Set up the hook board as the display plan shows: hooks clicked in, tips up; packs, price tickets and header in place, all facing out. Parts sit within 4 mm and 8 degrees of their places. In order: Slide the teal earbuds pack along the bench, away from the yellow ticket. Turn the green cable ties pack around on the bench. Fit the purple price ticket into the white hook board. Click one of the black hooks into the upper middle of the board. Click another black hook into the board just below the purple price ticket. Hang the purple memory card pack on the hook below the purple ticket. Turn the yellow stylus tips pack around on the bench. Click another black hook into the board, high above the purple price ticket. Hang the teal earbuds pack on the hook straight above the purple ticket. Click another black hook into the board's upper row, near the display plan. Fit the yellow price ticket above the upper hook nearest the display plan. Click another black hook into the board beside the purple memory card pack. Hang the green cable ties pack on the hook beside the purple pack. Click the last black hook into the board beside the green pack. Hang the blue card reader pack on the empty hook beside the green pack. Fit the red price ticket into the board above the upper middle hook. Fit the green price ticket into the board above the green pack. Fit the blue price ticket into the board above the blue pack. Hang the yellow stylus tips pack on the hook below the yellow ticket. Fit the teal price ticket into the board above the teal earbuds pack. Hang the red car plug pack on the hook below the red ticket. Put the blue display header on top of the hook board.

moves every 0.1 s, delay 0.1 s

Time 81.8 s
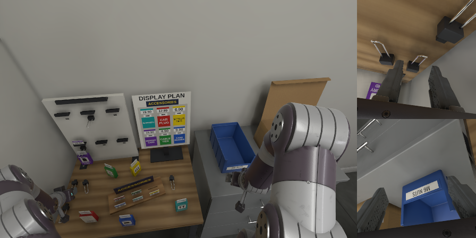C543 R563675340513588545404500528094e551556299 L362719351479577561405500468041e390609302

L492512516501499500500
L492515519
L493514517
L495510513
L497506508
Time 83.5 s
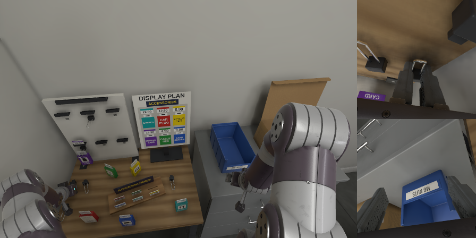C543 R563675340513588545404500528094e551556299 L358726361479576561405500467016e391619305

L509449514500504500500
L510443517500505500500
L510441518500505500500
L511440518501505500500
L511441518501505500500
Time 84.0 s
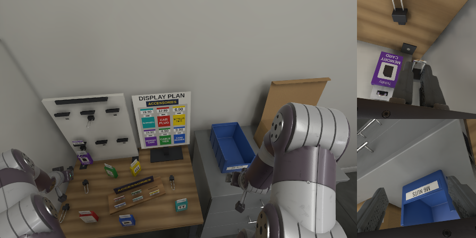C543 R563675340513588545404500528094e551556299 L361700368482576562404500473016e395596307

L511441518500505500500
L510441518500505500500
L510441517500505500500
L510441518501505500500
L510443517501504500500
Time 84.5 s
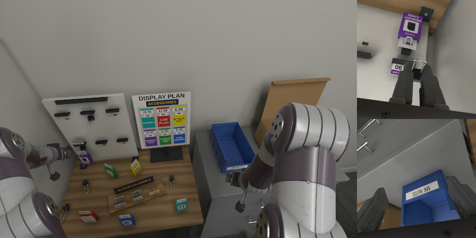C543 R563675340513588545404500528094e551556299 L367670377487576564402500481016e404575304

L509445516500504500500
L508456513500503500500
L505469508500502500500
L503484504
L501493501
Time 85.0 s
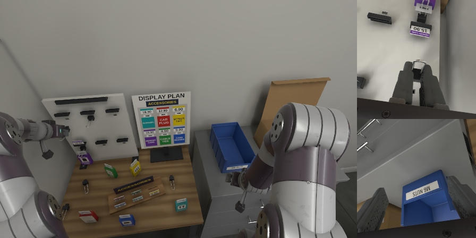C543 R563675340513588545404500528094e551556299 L371646385491576565401499487016e411565300

hold
hold
L497495506499501500500
L494492513
L495493514499500500500
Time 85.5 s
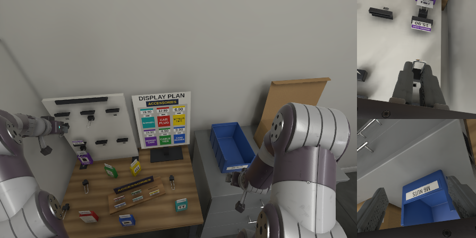C543 R563675340513588545404500528094e551556299 L370643387492576564401500488016e411565301

L497496512
L499497509
L499497508
L500498508
L499498508
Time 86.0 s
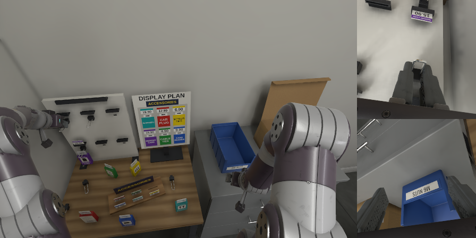C543 R563675340513588545404500528094e551556299 L369642393492577564401500488016e410569304

L500499505
hold
hold
L499499505502500500500
L499500510
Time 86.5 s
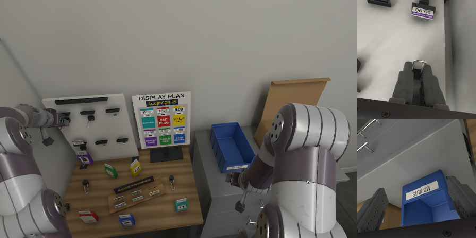C543 R563675340513588545404500528094e551556299 L369642395492577564401500488016e410571306

L498500513503500501500
L498501516
hold
L497501515
L497501515504500501500
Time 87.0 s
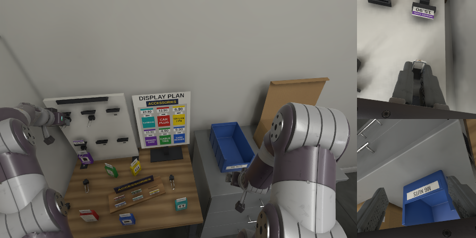C542 R562674341513588546404500528094e550556301 L368642398492577564401500488016e409573309

L497501513
L499500505502500501500
L500499498501500501500
L501499496
hold
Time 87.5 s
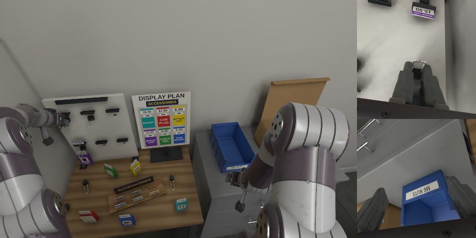C543 R563675340513588545404500528094e551556299 L369642395492576564401500488016e410571305

L501499497500500500500
hold
hold
L501499497500500500520
hold
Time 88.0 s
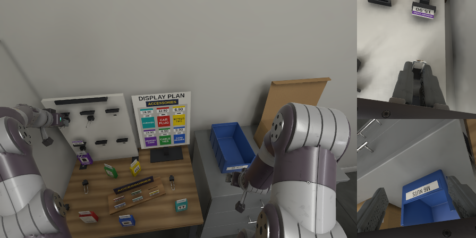C543 R563675339513588545404500528094e551556298 L369642394492576564401500488016e410571305

hold
hold
L501498498
L502489491
L505480480500500500538
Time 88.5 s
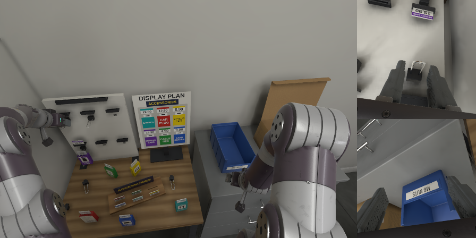C543 R563675339513588545404500528094e551556298 L369642394492577564401500488036e410570305

L515481468501500501500
L526490460502500501500
L535500454502500501500
L541507451502500501500
L543510449502499501500
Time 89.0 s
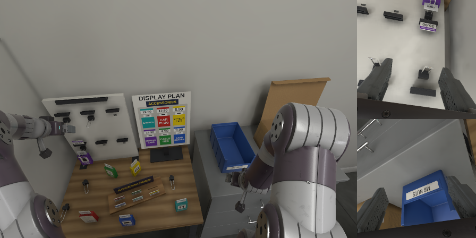C543 R563675340513588545404500528094e551556299 L380636376490574566401498487074e417555293

L544511448
L545513450501500501500e522484475
L546515454e521488480
L549518458500499500500
L553521463499499499500
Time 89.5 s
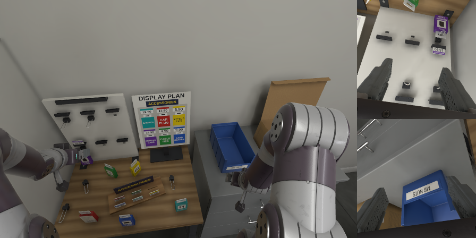C543 R563675340513588545404500528094e551556299 L402643351488572569401497486074e429545279

L555524468498499499500
L557527474497499499500
L559530481495499498500
L559532486494499497500
L559533490494499497500
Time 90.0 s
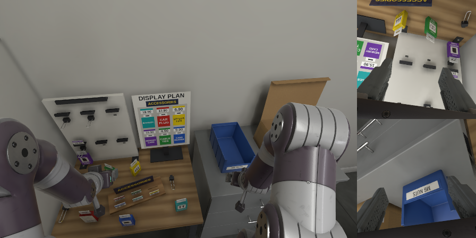C543 R563675340513588545404500528094e551556299 L431656338487575565402498483074e441546280

L559534493494499497500
L560534494494499497500
L560534494494499497500
L559534493495499498500
L559535492496500498500
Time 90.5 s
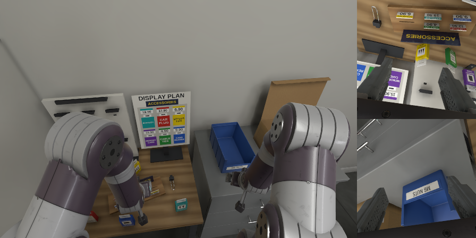C543 R563675340513588545404500528094e550556299 L462674335489582556402500479074e463557294

L559535492496500498500
L558535492496500498500
L557535491497500499500
L554533490497500499500
L544527491
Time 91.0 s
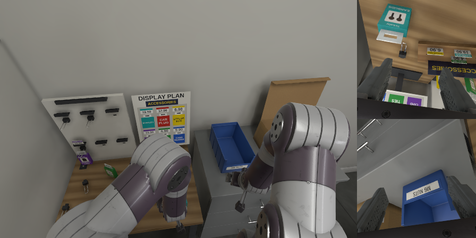C543 R562675340513588545404500528094e550556299 L492693331488585551402500478074e490573296

L531519494499501499500
L516511496
L506503498
L501500499
hold
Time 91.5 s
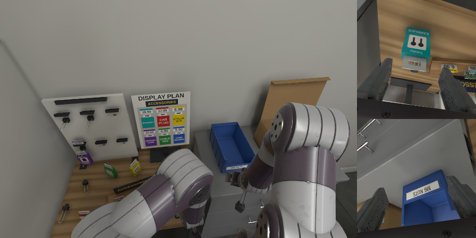C543 R562675340513588545404500528094e550556299 L503700328489586549402500478074e501582293

hold
hold
L498499499
hold
hold
hold
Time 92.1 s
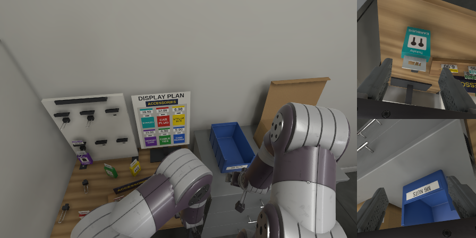C543 R562675340513588545404500528094e550556299 L503700328490586549402500479074e500582293

L500511504
L500522508499500500500
L499526511
L498523512500500500497
L497519510
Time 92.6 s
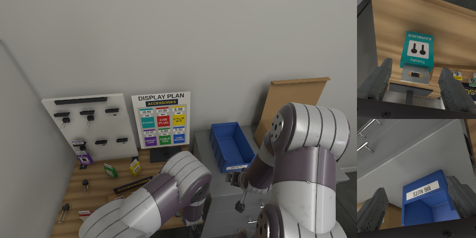C543 R562675340513588545404500528094e550556299 L503708332489587548402500478074e501589297

L497514507500500500497
L498509504
L499504502501500499497
L499502500
L499500500500500500497
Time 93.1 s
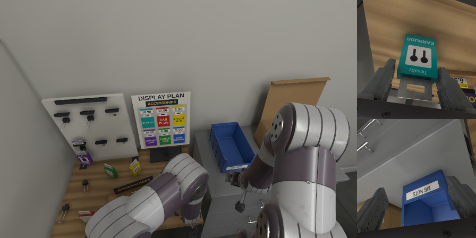C543 R562675340513588545404500528094e550556299 L502714335489587549402500478065e501596300

hold
L499499499500500500497
hold
L500499499500500500497
hold
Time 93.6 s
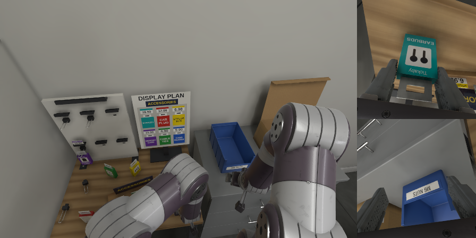C543 R562675340513588545404500528094e550556299 L502714335489587549402500478056e501596301

L499499499500500500497
hold
hold
hold
L495487501
L488476503501501499500
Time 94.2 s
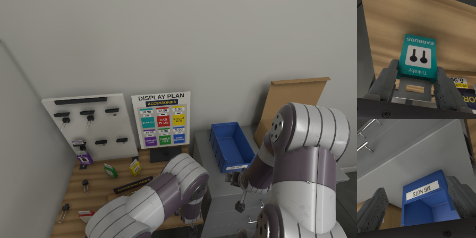C543 R562675340513588545404500528094e550556299 L502714335489587549402500478055e501596301

L472471508501502498500
L457471512501502498500
L449471514502502497500
L447471515502503497500
L447471515501504496500
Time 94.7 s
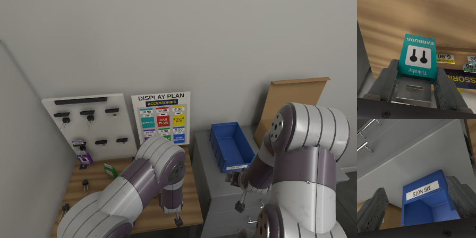C543 R562675340513588545404500528094e550556299 L486700341494586551402504482055e486582305

L448471516501504494500
L448473516501504495500
L447473517500503497500
L445474517500500502500
L444474518500498506500
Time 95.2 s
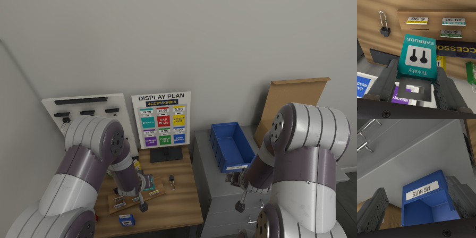C543 R563675340513588545404500528094e551556299 L459686350505586552401512489055e454569307

L444474519498497508500
L444475520497496508500
L444476520497497507500
L444476520496497506500
L443476521496498506500
